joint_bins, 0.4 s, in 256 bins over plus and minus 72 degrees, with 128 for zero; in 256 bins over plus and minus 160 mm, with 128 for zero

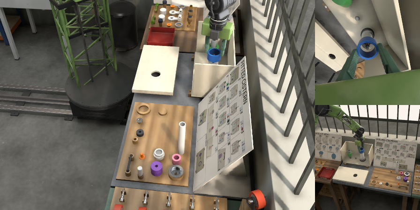R joints -10 50 95 0 34 -112, 904 148 976, 0 0 -100, 85 53 0, 53. Torso joints 783. Base. Camera 1702 -682 1819, -58 39 -71, 58 82 -2

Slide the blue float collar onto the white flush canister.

128 129 128 128 126 128 110 128 128 128 128
